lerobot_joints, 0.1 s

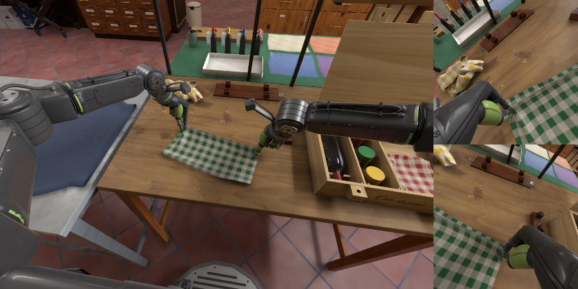R joints 94 31 -110 101 68 -62 99, 500 -73 29, -22 27 -94, 92 -26 -30, 0, tips 20 42 125, 18 52 126, 7 45 63, -10 43 56, -22 42 51. L joints 85 40 -96 73 90 -57 23, 581 207 29, -31 -9 -95, -93 24 28, 0, tips 14 -40 125, 17 -52 126, 7 -45 63, -10 -43 56, -22 -42 51. Torso joints 363. Base. Head 8 50. Camera 100 11 527, 63 9 -77, 14 -99 0
{"right_j1.pos": 93.5, "right_j2.pos": 30.9, "right_j3.pos": -109.6, "right_j4.pos": 100.5, "right_j5.pos": 67.8, "right_j6.pos": -62.1, "right_j7.pos": 99.3, "right_grip.pos": 0, "right_thumb_x.pos": 19.9, "right_thumb_y.pos": 42.4, "right_thumb_z.pos": 125.0, "right_index_x.pos": 18.5, "right_index_y.pos": 52.1, "right_index_z.pos": 126.0, "right_middle_x.pos": 6.6, "right_middle_y.pos": 45.1, "right_middle_z.pos": 62.5, "right_ring_x.pos": -10.1, "right_ring_y.pos": 43.4, "right_ring_z.pos": 55.8, "right_little_x.pos": -21.8, "right_little_y.pos": 41.6, "right_little_z.pos": 51.0, "left_j1.pos": 84.9, "left_j2.pos": 39.8, "left_j3.pos": -96.4, "left_j4.pos": 73.2, "left_j5.pos": 89.6, "left_j6.pos": -57.4, "left_j7.pos": 23.1, "left_grip.pos": 0, "left_thumb_x.pos": 13.9, "left_thumb_y.pos": -39.8, "left_thumb_z.pos": 125.2, "left_index_x.pos": 17.0, "left_index_y.pos": -51.6, "left_index_z.pos": 125.7, "left_middle_x.pos": 6.5, "left_middle_y.pos": -44.7, "left_middle_z.pos": 62.9, "left_ring_x.pos": -9.6, "left_ring_y.pos": -42.7, "left_ring_z.pos": 56.0, "left_little_x.pos": -21.8, "left_little_y.pos": -41.8, "left_little_z.pos": 51.1, "t1.pos": 363.3, "forward.pos": 0.0, "left.pos": 0.0, "turn_left.pos": 0.0, "pan.pos": 8.1, "tilt.pos": 50.0}

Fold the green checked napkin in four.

{"right_j1.pos": 93.3, "right_j2.pos": 30.8, "right_j3.pos": -109.6, "right_j4.pos": 100.3, "right_j5.pos": 67.6, "right_j6.pos": -62.0, "right_j7.pos": 99.3, "right_grip.pos": 0, "right_thumb_x.pos": 16.7, "right_thumb_y.pos": 60.1, "right_thumb_z.pos": 118.1, "right_index_x.pos": 19.9, "right_index_y.pos": 32.7, "right_index_z.pos": 117.5, "right_middle_x.pos": 6.6, "right_middle_y.pos": 44.8, "right_middle_z.pos": 63.1, "right_ring_x.pos": -10.2, "right_ring_y.pos": 43.7, "right_ring_z.pos": 55.5, "right_little_x.pos": -21.4, "right_little_y.pos": 41.6, "right_little_z.pos": 51.0, "left_j1.pos": 84.7, "left_j2.pos": 39.5, "left_j3.pos": -96.3, "left_j4.pos": 72.7, "left_j5.pos": 89.6, "left_j6.pos": -57.3, "left_j7.pos": 22.9, "left_grip.pos": 0, "left_thumb_x.pos": 17.2, "left_thumb_y.pos": -59.3, "left_thumb_z.pos": 117.7, "left_index_x.pos": 20.3, "left_index_y.pos": -34.1, "left_index_z.pos": 118.1, "left_middle_x.pos": 6.5, "left_middle_y.pos": -44.5, "left_middle_z.pos": 62.9, "left_ring_x.pos": -9.7, "left_ring_y.pos": -42.9, "left_ring_z.pos": 55.8, "left_little_x.pos": -21.2, "left_little_y.pos": -41.1, "left_little_z.pos": 51.2, "t1.pos": 363.4, "forward.pos": 0.0, "left.pos": 0.0, "turn_left.pos": 0.0, "pan.pos": 8.1, "tilt.pos": 50.0}
